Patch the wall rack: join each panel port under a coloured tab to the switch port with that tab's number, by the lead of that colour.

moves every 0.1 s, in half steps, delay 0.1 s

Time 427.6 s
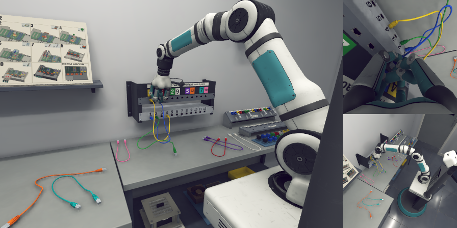C516 R486551481487595527412501453005t500496641i486505615m507508639r494515643l520507590e554476382

hold
hold
hold
R500498500500504500500
R497496499501506502500
R494496499501508502500
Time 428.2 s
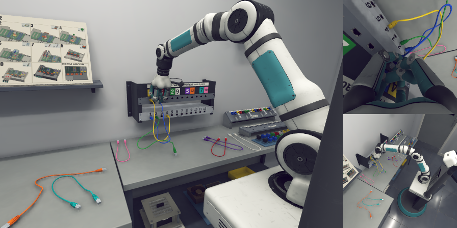C516 R486551481487595527411501454004t500496641i486505615m507508639r494515643l520507590e554476383

R496494501503508501500
R496494501503506501500
R496494501504504502500t500514489m498495496r502489496
R496492501505502504500m498494496
R496490501508500504500t500514490
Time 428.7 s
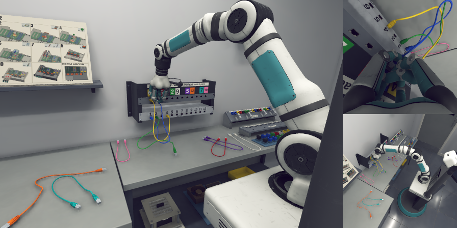C516 R485551480489595529408501460004t500494642i486505615m507507639r494514643l520507590e553476382

R497490502508498504500m499496498r502489496
R497490499508498504500m499495497r502488496
R497492502511500505500
R497490502511500505500
R498490504511500505500
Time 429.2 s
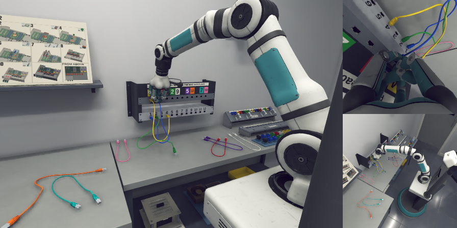C516 R485549480486593535408501460003t500494642i486505615m507504638r495513645l520507590e555474379

R496492505511498505500
R498494504508498504500
Rr503488495
hold
Rr503487495
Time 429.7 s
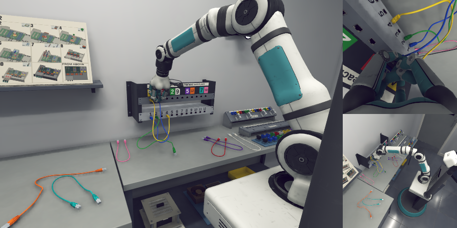C516 R485549481484590540408501460003t500495643i486505615m507504637r494513645l520507590e556472377

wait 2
R497494507
R497494509504500502500
R495494511
R493492512
R495494513505498504500
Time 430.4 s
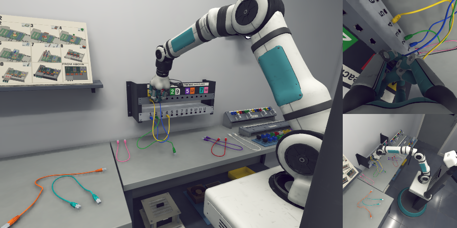C516 R485549481484590541408501461003t500494643i486505615m508503637r495513646l520507590e556472377

R493494514
R493494514507500503500
R491494518507500503500r503487495
R489494519
R490494521505498504500t500510493
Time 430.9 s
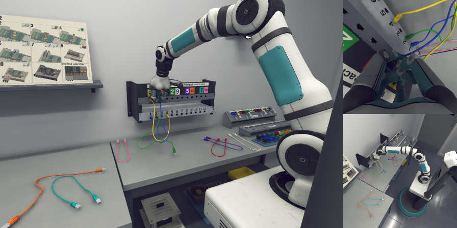C516 R484548482483589543408501461002t500494643i486505615m507503637r495513646l520507590e556472377

R492494517505498504500r503487495
hold
hold
R494496516
hold
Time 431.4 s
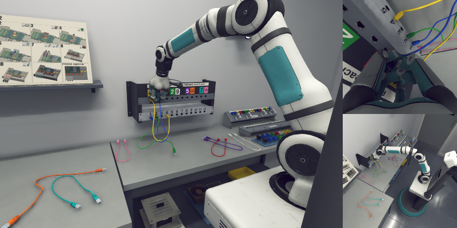C516 R484548482482589543408501461002t500493643i486505615m507502637r495512647l520507590e556472377

hold
R496496512
R500496507
R502498503501500502500
R503498498
R507498493500500500500t500510493
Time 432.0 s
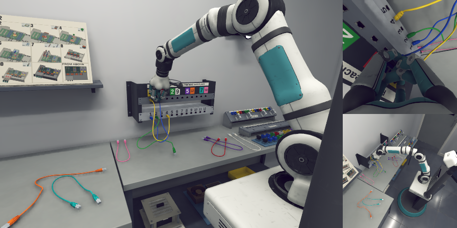C516 R484548482482588543408501461002t500493643i486505615m507502636r495512647l520507590e556472377

R509500489t500509494r503487495
Rt500508495
Rt500507496
hold
Rt500506496
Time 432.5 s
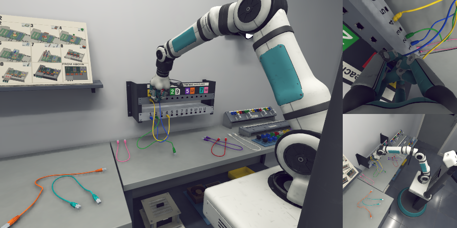C516 R484548481482588544408501461001t500494643i486505615m508502637r495510648l520507590e557471375

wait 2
Rt500489502m498506504r497504500
Rr495504500
Rt500488502m499505504r495504500
Rt500488501m501505504r494504500
Rt500493500m501504504r494504501
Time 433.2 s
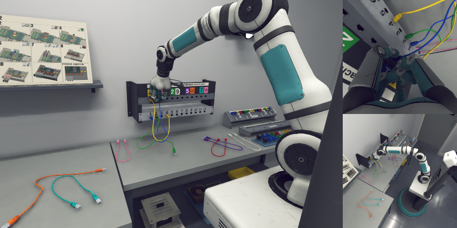C516 R485548481482588543408501461009t500484644i486505615m506505639r493512647l520507590e558471375

Rm501505504r495503501
Rm502505504r498501502
Rt500500501m502505505r502498501
Rr504497499
Rm502506504
Rm503507505r505496497
